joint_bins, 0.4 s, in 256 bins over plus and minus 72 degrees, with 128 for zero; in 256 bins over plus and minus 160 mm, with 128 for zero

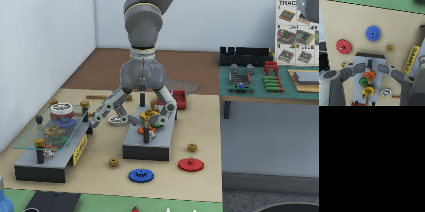R joints -40 62 -8 81 0 44 11, 576 360 109, 0 0 -100, 100 9 0, 28, tips 0 -27 158, 30 123 158, 0 24 160, -30 124 158. Torso joints 900. Base. Camera 399 1452 603, 11 -92 -37, -99 -13 1

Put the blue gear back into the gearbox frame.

121 148 129 101 125 136 133 47 128 128 128 128 128 128 128 128 128 128 128 128 128 128 128 128
